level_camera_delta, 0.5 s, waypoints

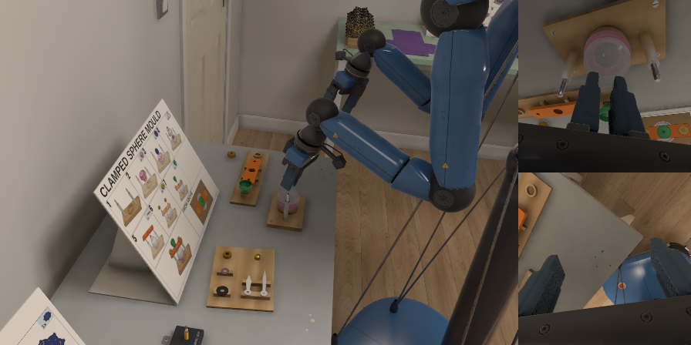R 262 650 1373, -30 95 9, 78 19 60, 94. L 121 727 1099, -24 96 17, -58 0 -81, 16. Base. Camera 1623, 3 54 84, 100 -6 0

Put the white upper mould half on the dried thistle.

R500500500 L500508500501500500499 B500500500
